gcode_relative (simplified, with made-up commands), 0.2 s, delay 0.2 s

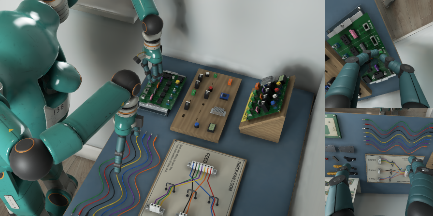R 401 -180 261, 0 0 -100, 0 100 0, 126, tips 0 -75 146, 12 74 147, -12 74 147. L 337 371 63, 2 -2 -100, -80 60 -3, 1, tips 0 10 145, 12 -8 147, -12 -8 147. Base. Camera 691 -1154 1357, -14 72 -68, 97 24 5

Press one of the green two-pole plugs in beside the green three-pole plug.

T2 G91 G1 X-1.1 Y1.5 Z-7.1 A0.0 B0.0 C0.0 S0.4
T2 M100 (thumb) 0.0 -2.0 -1.9
T2 M100 (index) 0.0 3.2 -2.0
T2 M100 (middle) 0.0 2.6 -1.9
